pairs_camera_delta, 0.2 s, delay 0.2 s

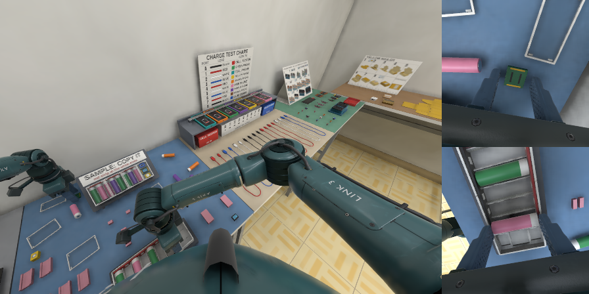R -151 282 456, 0 75 66, -64 -51 57, 65. L -602 196 603, 0 75 67, -65 -51 57, 43. Base. Head 0 41. Camera 564, 0 -75 -66

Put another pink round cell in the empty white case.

R: position x=+0 y=+3 z=+2 grip=-2 | L: position x=+0 y=+3 z=+2 | base forward=+0 left=+0 turn_left=+0.0 | head pan=-0.1 tilt=-0.1
